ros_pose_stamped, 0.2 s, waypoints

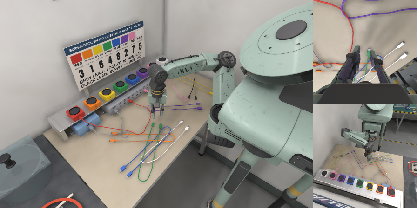R 548 34 926, 0 -1 -100, -78 -63 0, 26. Base. Camera 123 525 1582, 49 -56 -67, -76 -66 -1
pose: {position: {x: 0.5477, y: 0.0338, z: 0.9256}, orientation: {x: 0.903, y: -0.429, z: 0.003, w: 0.002}}
gripper: {position: 0.0261}
base: {forward: 0.0000, left: 0.0000, turn_left: 0.000}

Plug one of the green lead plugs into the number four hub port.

pose: {position: {x: 0.5267, y: 0.0360, z: 0.9066}, orientation: {x: 0.879, y: -0.477, z: -0.001, w: -0.001}}
